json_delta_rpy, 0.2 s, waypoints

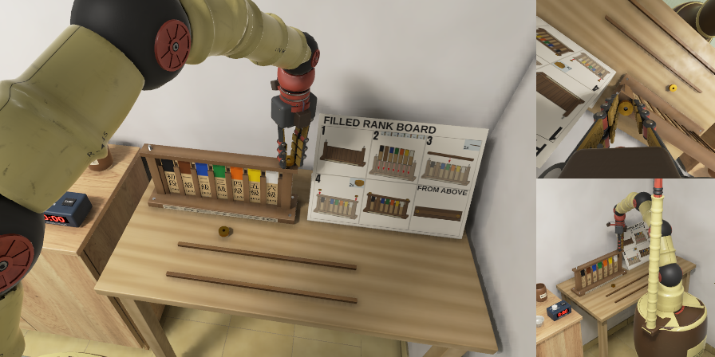R 693 -270 990, -1 0 -100, -61 79 1, 28. Base. Camera 21 -311 1605, 69 10 -72, 15 -99 0

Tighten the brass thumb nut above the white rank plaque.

{"arm": {"position": {"x": -0.7, "y": 2.1, "z": 0.2}, "rotation": {"roll": -0.2, "pitch": 0.2, "yaw": -28.5}, "grip": 0.14}, "base": {"forward": -0.1, "left": -0.3, "turn_left": 0.0}}
